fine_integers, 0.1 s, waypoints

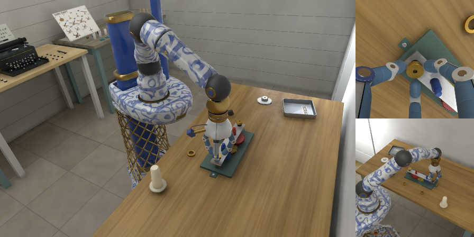R 584 -76 918, 1 0 -100, -61 79 0, 32, tips 0 -24 146, 21 12 147, -20 12 146. Base. Camera 1027 -524 1504, -68 46 -57, 60 79 -8
58391,-7551,91775,-10166,29654,13,3214,0,-2432,14628,2125,1195,14680,-2002,1232,14562,0,0,0

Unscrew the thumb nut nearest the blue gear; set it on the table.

58403,-7616,92323,4513,31077,-33,3353,0,-2488,14627,2153,1212,14678,-2093,1289,14619,69,-55,1
